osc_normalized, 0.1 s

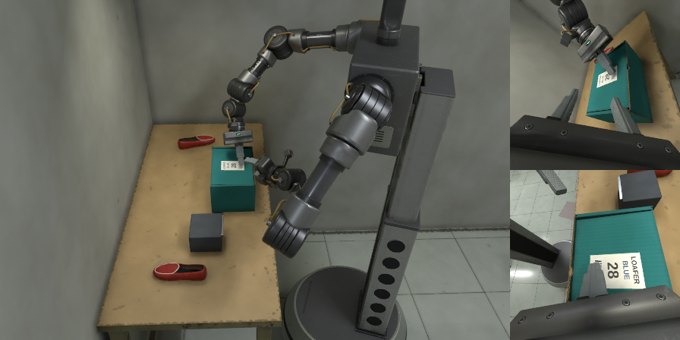R 504 -24 143, -31 54 -79, 87 50 0, 0. L 421 93 219, 78 -54 -32, -48 -17 -86, 60. Base. Camera 58 1287 1158, 23 -76 -61, -96 -29 1

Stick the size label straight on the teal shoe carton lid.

[-0.001, 0.003, 0.023, 0.000, 0.000, 0.000, 0.99, 0.000, 0.000, 0.000, 0.000, 0.000, 0.000, -0.09, 0.000, 0.000, 0.000]
